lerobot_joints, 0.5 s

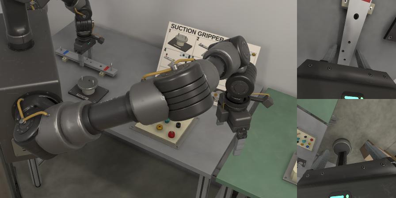R joints 126 25 -126 89 -72 33 148, 574 -267 418, 0 0 -100, 0 -100 0, 110. L joints 69 79 -121 75 -39 8 46, 300 688 32, 0 -1 -100, -71 -70 1, 58. Torso joints 938. Base. Camera 104 -1017 1311, 22 71 -67, 96 -26 3
{"right_j1.pos": 126.1, "right_j2.pos": 25.2, "right_j3.pos": -126.4, "right_j4.pos": 88.6, "right_j5.pos": -71.7, "right_j6.pos": 32.7, "right_j7.pos": 148.2, "right_grip.pos": 100, "left_j1.pos": 68.8, "left_j2.pos": 79.2, "left_j3.pos": -121.0, "left_j4.pos": 75.3, "left_j5.pos": -38.6, "left_j6.pos": 8.0, "left_j7.pos": 45.5, "left_grip.pos": 53, "t1.pos": 937.8, "forward.pos": 0.0, "left.pos": 0.0, "turn_left.pos": 0.0}

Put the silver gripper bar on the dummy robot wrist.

{"right_j1.pos": 126.1, "right_j2.pos": 25.2, "right_j3.pos": -126.4, "right_j4.pos": 88.6, "right_j5.pos": -71.8, "right_j6.pos": 32.7, "right_j7.pos": 148.2, "right_grip.pos": 100, "left_j1.pos": 68.5, "left_j2.pos": 79.2, "left_j3.pos": -120.9, "left_j4.pos": 75.4, "left_j5.pos": -38.3, "left_j6.pos": 7.9, "left_j7.pos": 45.6, "left_grip.pos": 19, "t1.pos": 937.8, "forward.pos": 0.1, "left.pos": 0.0, "turn_left.pos": 0.0}
